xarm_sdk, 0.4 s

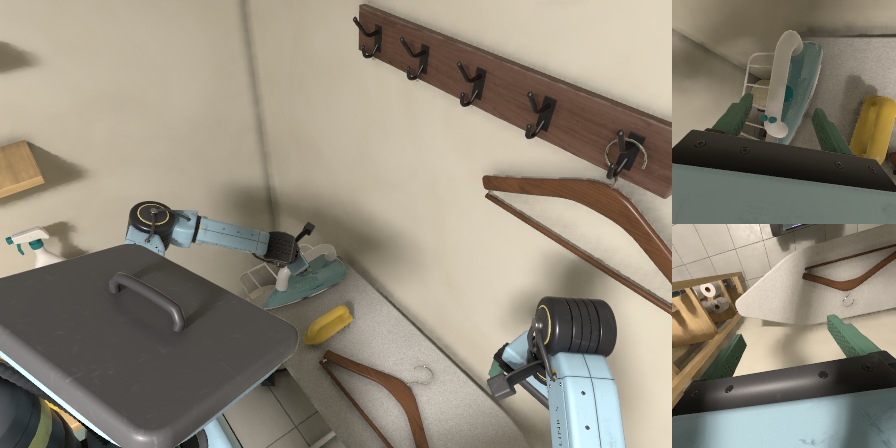R 466 -239 1379, 0 0 -100, 0 100 0, 110. L 516 487 1069, 47 37 -80, 0 -91 -42, 80. Camera 53 -340 2048, 43 60 -67, 80 -60 -2
right.set_servo_cartesian([465.7, -238.8, 1379.4, 180.0, 0.0, 180.0])
right.set_gripper_position(850)
left.set_servo_cartesian([516.3, 487.1, 1068.8, -152.1, -25.0, -12.8])
left.set_gripper_position(618)

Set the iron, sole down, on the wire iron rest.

right.set_servo_cartesian([465.7, -238.9, 1379.3, 180.0, 0.0, 180.0])
left.set_servo_cartesian([532.7, 511.5, 1039.6, -152.1, -25.0, -12.3])
